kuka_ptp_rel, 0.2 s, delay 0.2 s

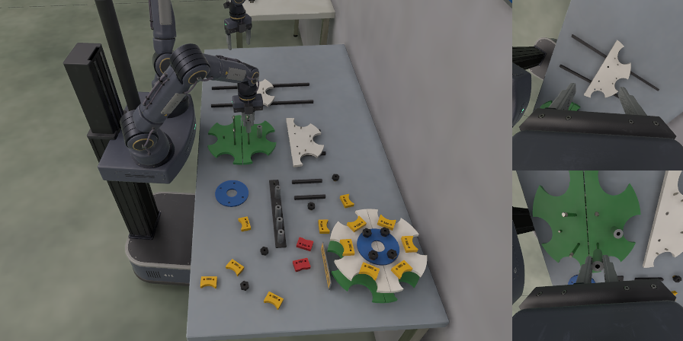R joints -23 42 15 100 -32 56 -44, 407 18 991, 0 0 -100, 98 21 0, 19. L joints 22 1 -6 105 -19 66 -79, 329 426 1092, 0 0 -100, 84 55 0, 81. Torso joints 574. Base. Camera 550 -1182 2036, -6 67 -74, 100 8 -1

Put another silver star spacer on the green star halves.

R: PTP_REL {A1 0.10, A2 0.70, A3 -0.34, A4 0.30, A5 -0.45, A6 -1.00, A7 0.26}
R: GRIP(9.1)
